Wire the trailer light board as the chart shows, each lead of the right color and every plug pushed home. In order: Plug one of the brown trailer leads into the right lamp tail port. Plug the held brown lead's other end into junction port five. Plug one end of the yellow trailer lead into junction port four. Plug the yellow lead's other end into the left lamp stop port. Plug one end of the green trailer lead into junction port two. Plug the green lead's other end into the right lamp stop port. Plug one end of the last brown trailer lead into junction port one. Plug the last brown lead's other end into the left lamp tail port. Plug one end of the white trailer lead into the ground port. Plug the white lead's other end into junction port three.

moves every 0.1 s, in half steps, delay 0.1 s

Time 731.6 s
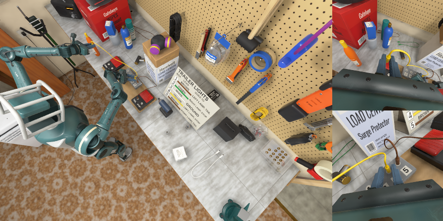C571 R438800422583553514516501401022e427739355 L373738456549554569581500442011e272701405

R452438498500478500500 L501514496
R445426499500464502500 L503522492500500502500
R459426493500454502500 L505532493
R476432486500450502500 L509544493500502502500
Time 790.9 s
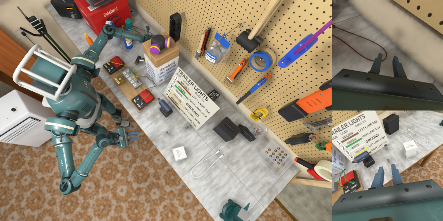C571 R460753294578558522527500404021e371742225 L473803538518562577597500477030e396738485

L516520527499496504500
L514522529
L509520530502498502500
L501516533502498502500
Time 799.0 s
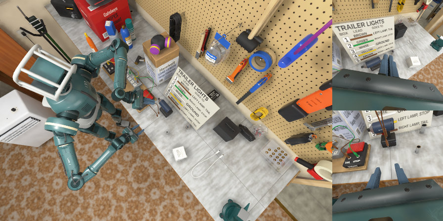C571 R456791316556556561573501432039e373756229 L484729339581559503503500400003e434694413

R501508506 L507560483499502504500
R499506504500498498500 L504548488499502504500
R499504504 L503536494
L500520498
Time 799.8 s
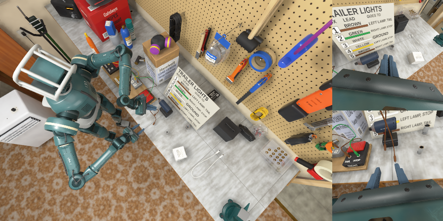C571 R456793317556555562574500433039e373758229 L486742335579562502502500400003e438702409

hold
hold
hold
hold
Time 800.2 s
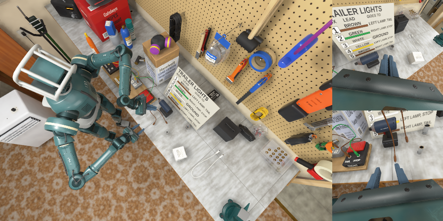C571 R456793317556555562574500433039e373758229 L486742335579562502502500400003e438702409

hold
hold
hold
hold
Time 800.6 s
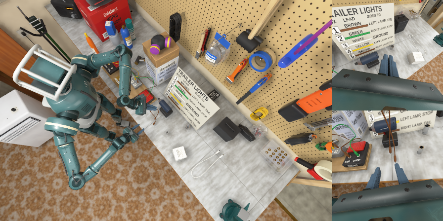C571 R456793317556555562574500433039e373758229 L486742335579562502502500400003e438702409

hold
hold
hold
hold
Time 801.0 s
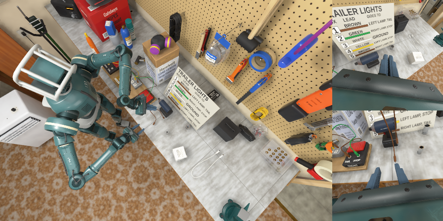C571 R456793317556555562574500433039e373758229 L486742335579562502502500400003e438702409

hold
hold
hold
hold
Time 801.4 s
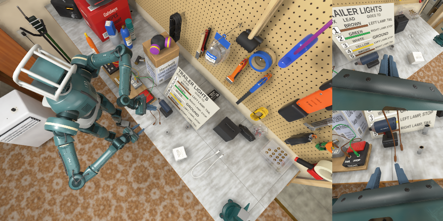C571 R456793317556555562574500433039e373758229 L486742335579562502502500400003e438702409

hold
hold
hold
hold
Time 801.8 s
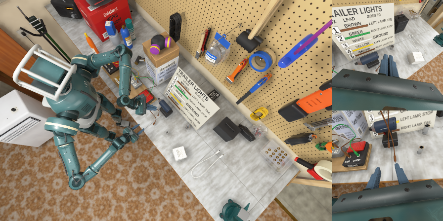C571 R456793317556555562574500433039e373758229 L486742335579562502502500400003e438702409

hold
hold
hold
hold
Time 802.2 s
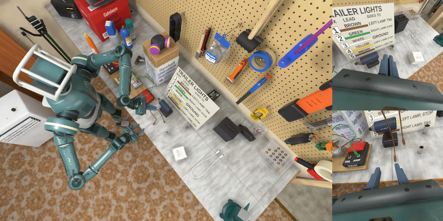C571 R456793317556555562574500433039e373758229 L486742335579562502502500400003e438702409

hold
hold
hold
hold
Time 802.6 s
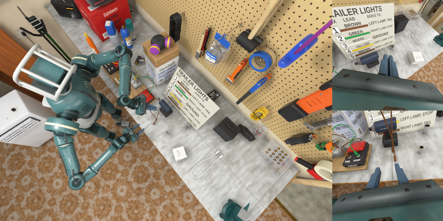C571 R456793317556555562574500433039e373758229 L486742335579562502502500400003e438702409

hold
hold
hold
hold
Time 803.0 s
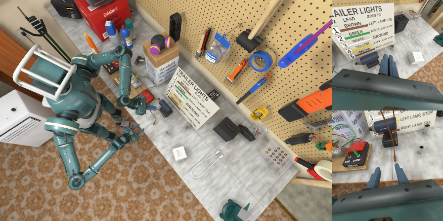C571 R456793317556555562574500433039e373758229 L486742335579562502502500400003e438702409

hold
hold
hold
hold
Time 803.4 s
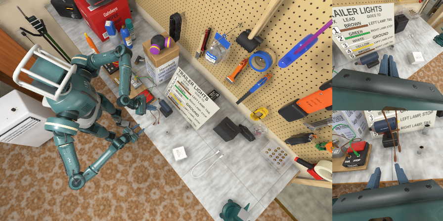C571 R456793317556555562574500433039e373758229 L486742335579562502502500400003e438702409

hold
hold
hold
hold
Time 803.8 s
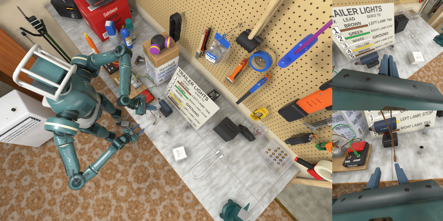C571 R456793317556555562574500433039e373758229 L486742335579562502502500400003e438702409

hold
hold
hold
hold
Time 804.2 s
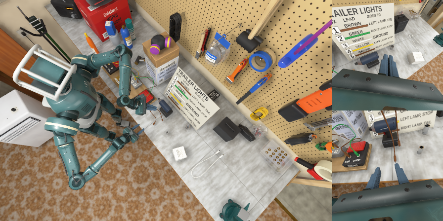C571 R456793317556555562574500433039e373758229 L486742335579562502502500400003e438702409

hold
hold
hold
hold
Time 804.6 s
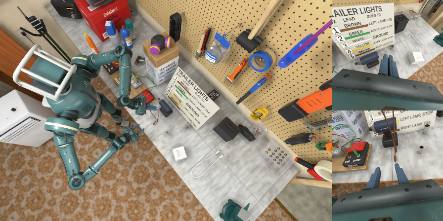C571 R456793317556555562574500433039e373758229 L486742335579562502502500400003e438702409

hold
hold
hold
hold
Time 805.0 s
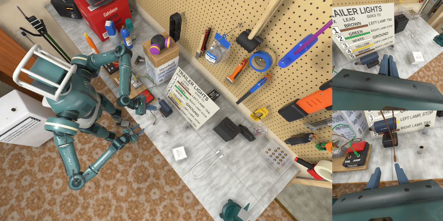C571 R456793317556555562574500433039e373758229 L486742335579562502502500400003e438702409

hold
hold
hold
hold
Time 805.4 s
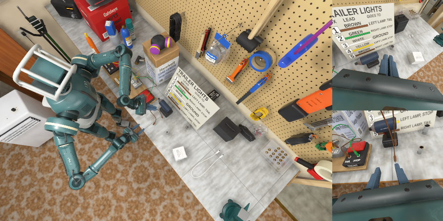C571 R456793317556555562574500433039e373758229 L486742335579562502502500400003e438702409

hold
hold
hold
hold
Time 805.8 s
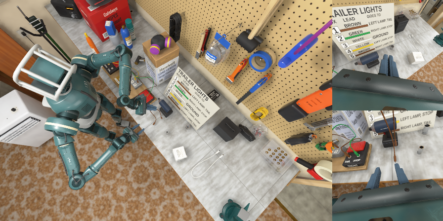C571 R456793317556555562574500433039e373758229 L486742335579562502502500400003e438702409

hold
hold
hold
hold
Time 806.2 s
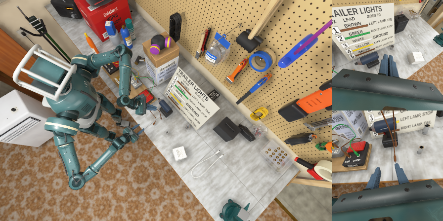C571 R456793317556555562574500433039e373758229 L486742335579562502502500400003e438702409

hold
hold
hold
hold
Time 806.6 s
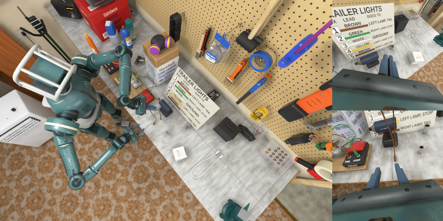C571 R456793317556555562574500433039e373758229 L486742335579562502502500400003e438702409

hold
hold
hold
hold
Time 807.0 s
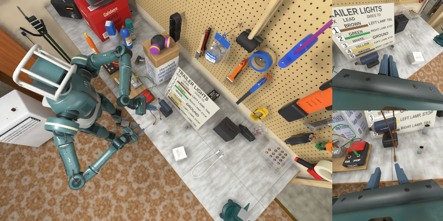C571 R456793317556555562574500433039e373758229 L486742335579562502502500400003e438702409

hold
hold
R515512507497502506500
R530528513494504513500
R545542522491506521500
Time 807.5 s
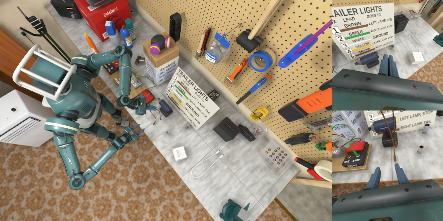C571 R457794318555556561574501433039e375758230 L485742335579562502502500400003e438702409

R554552527486508524500e580516545
R560552532482510525500
R557548534480510525500
R548542530481506519500
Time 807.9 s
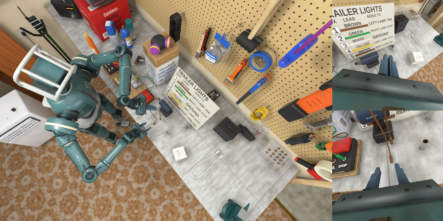C571 R469805323548571552570506428039e391762240 L486743335579562502502500400003e438702409

R539536523484504514500
R526528516490504509500
R514520510495502503500
R507512505
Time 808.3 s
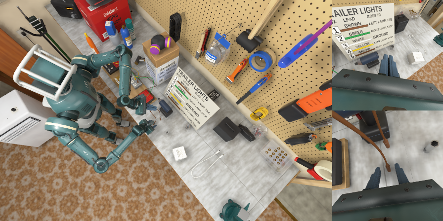C571 R477813329541581542566505425039e403763251 L486742335579562502502500400003e438702409

hold
hold
hold
R498500498500500500460
R499502496
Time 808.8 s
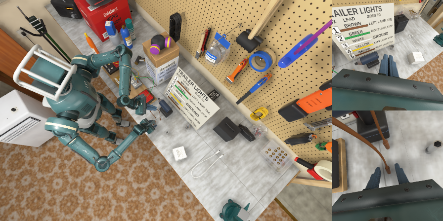C571 R478814330541582541566504425039e404764253 L486742335579562502502500400003e438702409

hold
hold
hold
hold
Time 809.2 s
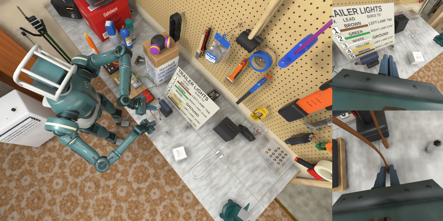C571 R478815329541582541566505425011e404764252 L486742335579562502502500400003e438702409

hold
hold
R500472500 L499502508500508498500
R500442502500502498500 L497506516498516498500
R497414506503504494500 L497508532497524495500e499502567
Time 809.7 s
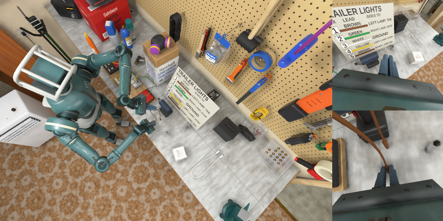C571 R478813329541582541566505425010e404763252 L486743336579561500500500400003e438702411

R495398505503506492500 L495512542499530496500
R495388503504508490500 L494510548499532496500
R495386503506508491500 L494508548497532495500
R498386502506510489500 L495506542497532495500
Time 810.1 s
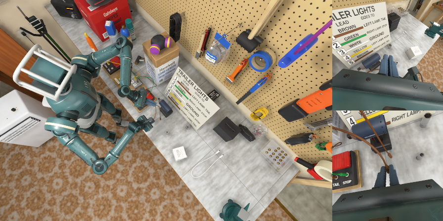C571 R478791330547578540563503422010e405756249 L485745344579558483479499402003e438704429

R500384502509510485500 L494504534498534498500
R500384500509510483500e503456492 L496500522498534498500
R503386496509512483500e503456494 L496496510498534498500
R503386496509512483500e503458496 L495498491498534500500
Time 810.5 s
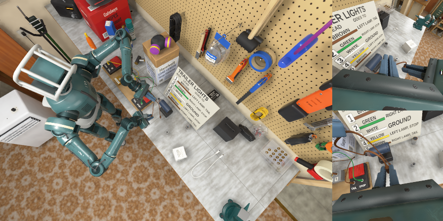C571 R477769330557572541557501418010e405747247 L484745351575556464458498409003e433710447

R503384496509510483500 L494498475500534500500
R501384496509510481500 L493504458502532500500
R500388498511510482500 L491510446504530503500
R500402498511510484500 L489514443506524503500
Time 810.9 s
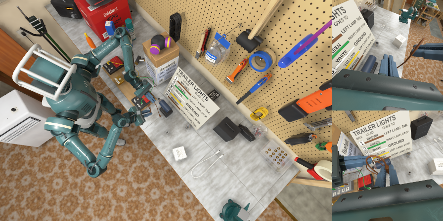C571 R478740329570559540549499413010e406738247 L483745347562555445434498425003e432711450

R500418500509508485500 L490516452506516503500e514490462
R498440502506506489500 L493514466506508503500
R498460502503504492500 L495510479506504503500
R500480500
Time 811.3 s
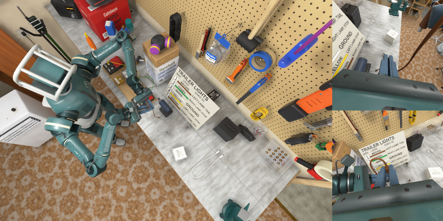C571 R478722329579549538544500410010e407732248 L481749336553560439425499434003e435710443

R500494500500502498500
R500500500 L500500500
hold
hold
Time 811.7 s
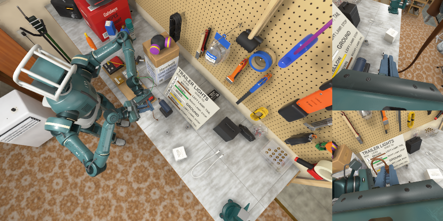C571 R478719329580547537542500409010e408731248 L481749335552561440424500435003e436710442

hold
hold
hold
hold
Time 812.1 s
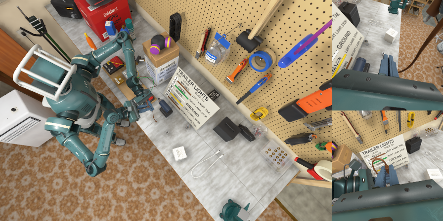C571 R478719329580547537542500409010e408731248 L480749335552561440424500435003e436710441

L500500500500500500538
hold
hold
hold
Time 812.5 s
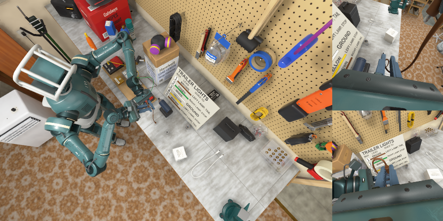C571 R478719329580547537542500409010e408731248 L480749335552561440424500435018e436710441

hold
hold
R500498498 L498502502
R500478498 L485508520504494501500
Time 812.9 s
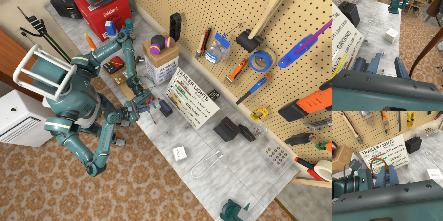C571 R478719329580547537542500409010e408731248 L480749335552561440424500435041e436710441

R500454500e503470507 L468518537510488502500
R497446504e504462511 L451542539517476505500
R498450502500498500500 L443568527525464508500
R501464496 L441576502525456508500
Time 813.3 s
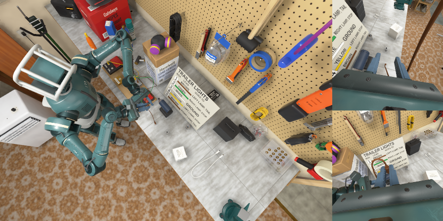C571 R478711329580547537542500409010e408726250 L474754341556566450431503428041e434709443

R501478496 L439574478519454507500e530484379
R498488498 L438570457512454504500e526496354
R496490499 L442568446504456499500e517516345
R498490500 L460574445495458491500e509540358
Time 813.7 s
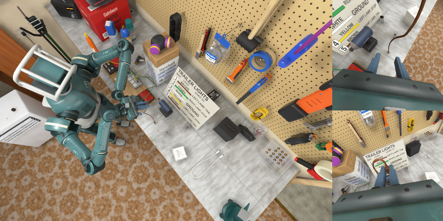C571 R478706329580547538543500410010e408722251 L461770338565574480459512410041e440707419

R500488500502498500500 L481582452486462484500e503556381
R502490502 L504580474481470479500e503562421
R504490503 L521568497482480477500e502556454
R501492504 L525552508485488479500
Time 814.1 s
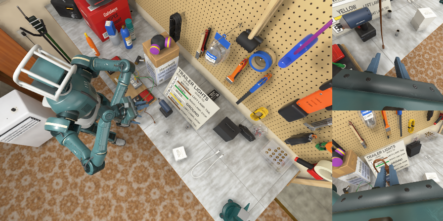C571 R478703329579547539544501410010e409721251 L456787328576565494487507401041e441718393

R502492502 L519536509488492484500
L509518506
L504504503498500498500
hold
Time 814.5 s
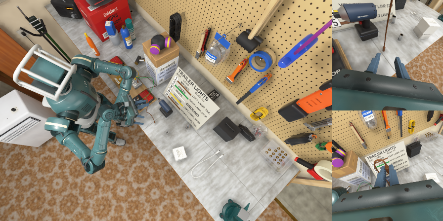C571 R478702329579547539544501410010e409720252 L460795330584555495494500400041e442725390

hold
hold
hold
hold
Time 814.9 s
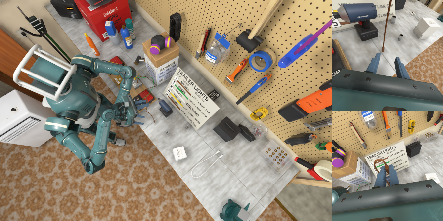C571 R478702329579547539544501410010e409720252 L460795330584554495494500400041e442725390

hold
L518514501500494500500
L538532504500486500500
R500500500 L556548507500480500500
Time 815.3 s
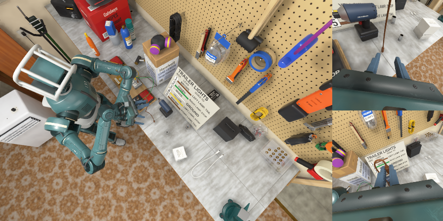C571 R478702329579547539544501410010e409720252 L462796330584554496496500400041e442726390

L567554511498474500500
L561552514496474499500
L549544512494478499500e494536487
L535532510496486499500
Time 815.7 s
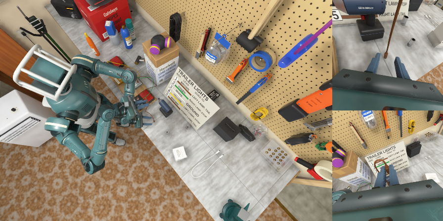C571 R478702329579547539544501410010e409720252 L475807332583554511514498401041e442736388

L523520506498494500500
L512510502
hold
hold
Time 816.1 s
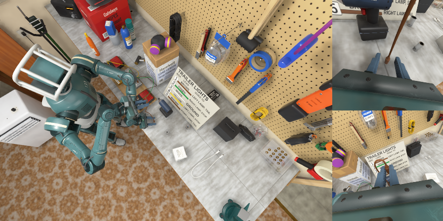C571 R478702329579547539544501410010e409720252 L480812334582554515521496402041e441739387

hold
L496500499500500500460
L494500499
L494500499
hold
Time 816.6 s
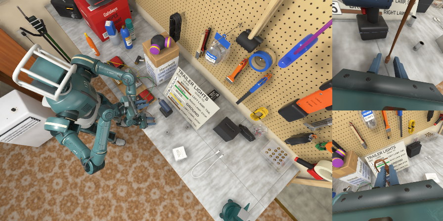C571 R478702329579547539544501410010e409720252 L480812334583554515521496402030e441739387

hold
hold
hold
hold
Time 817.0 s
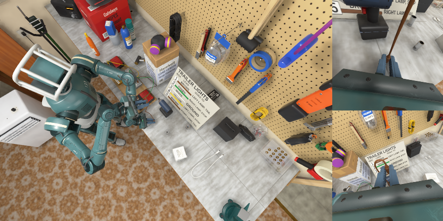C571 R478702329579547539544501410010e409720252 L479812333583554515521496402011e441739386

R500508486498502500500 L498474502500504500500
R501516470498504500500 L497444504502508502500
R500526449498506500500 L497416508504520503500
R497536431498508502500 L494398511506532503500
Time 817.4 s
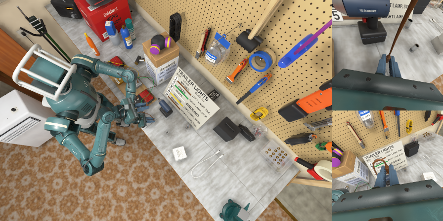C571 R478704325580547537542500409010e407721250 L479804334583555511515497401011e442735389

R490540423498508502500 L495392515504538503500e502402577
R480542424498508502500 L497390518504540503500e492404588
R471542432498508502500 L499392520504538501500e484418597
R467542442500508502500 L504392525502536498500e475426601
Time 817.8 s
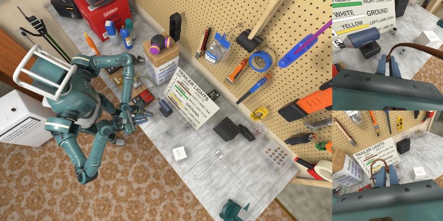C571 R475713308582548531536499407010e398728240 L478780337582556489486500401011e443715406

R465546452500508500500 L505394529500532498500e465434600
R465548456500506500500 L503396533498526500500e459444599
R470550459500504500500 L502396537498522500500e454454598
R476552462500502498500 L501398541498522498500e448464593
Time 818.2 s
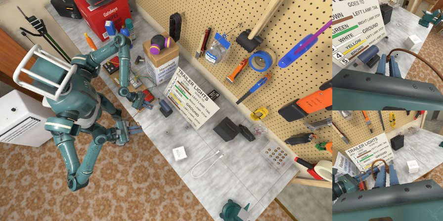C571 R467723297583548527532499405010e385734230 L479757344578555471464500407011e436700428

R485550465 L500414538498518498500e451476579
R493540470502500498500 L499430530498514498500e460484560
R496530477 L498448522498510500500
R499520484 L500466514498506500500
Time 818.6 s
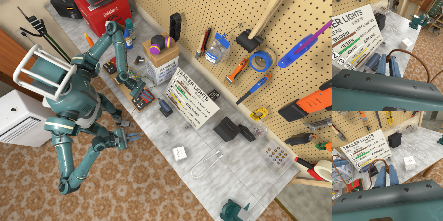C571 R464733290584546528531500405010e372739225 L478739352574554460452500412011e425694445

R499512492 L501482508
hold
L502500500500500500500
hold
